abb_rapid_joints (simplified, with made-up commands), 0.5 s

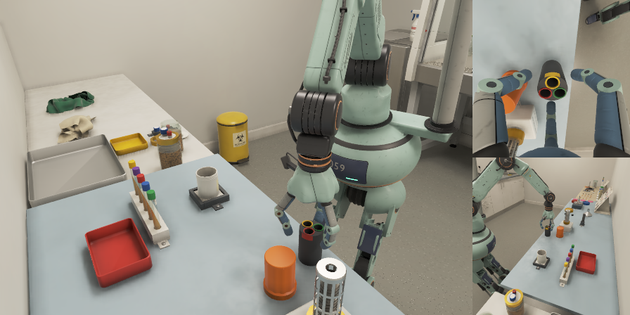R joints -15 32 97 -2 44 -113, 493 133 80, -1 0 -100, -62 78 1, 71, tips 0 -43 146, 38 22 147, -38 22 147. Torso joints 290. Base. Camera 1002 418 554, -64 -61 -47, -66 75 -5
MoveAbsJ [-14.7,32.3,97.0,-2.1,44.3,-112.6], v10, fine, tool0;
g_MoveTo 71.5;
Set_thumb [0.0,-43.4,146.4];
Set_index [38.1,21.8,146.7];
Set_middle [-38.2,21.7,146.7];
Set_torso [289.8];
Set_base [0.0,0.0,0.0];

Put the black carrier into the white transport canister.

MoveAbsJ [-14.7,32.3,97.0,-2.1,44.3,-113.1], v10, fine, tool0;
g_MoveTo 31.4;
Set_thumb [0.0,-27.8,145.5];
Set_index [22.7,12.8,144.9];
Set_middle [-22.7,12.7,144.8];
Set_base [-0.2,0.0,0.0];
